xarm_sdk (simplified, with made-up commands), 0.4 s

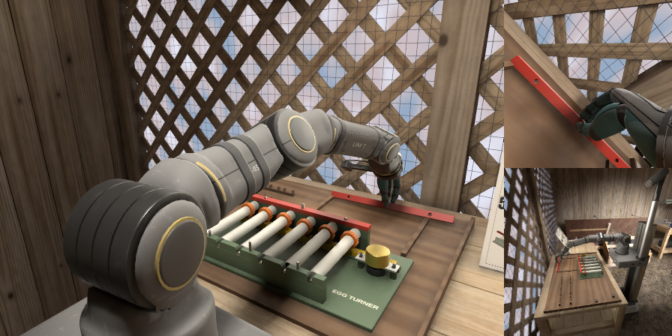R 749 -10 897, 11 0 -99, 99 1 11, 6, tips 13 30 104, 18 48 104, 3 51 105. Base. Camera -120 -283 1300, 74 59 -34, 61 -79 -4
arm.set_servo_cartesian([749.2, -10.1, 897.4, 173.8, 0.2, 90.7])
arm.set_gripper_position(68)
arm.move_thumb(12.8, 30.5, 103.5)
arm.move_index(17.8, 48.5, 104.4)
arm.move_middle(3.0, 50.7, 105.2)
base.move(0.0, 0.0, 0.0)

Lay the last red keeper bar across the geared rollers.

arm.set_servo_cartesian([713.8, -9.1, 904.7, 174.0, 0.1, 90.7])
arm.set_gripper_position(9)
arm.move_thumb(12.8, 33.5, 102.5)
arm.move_index(17.8, 45.5, 103.4)
arm.move_middle(3.9, 47.6, 104.5)
base.move(0.0, 0.1, 0.0)
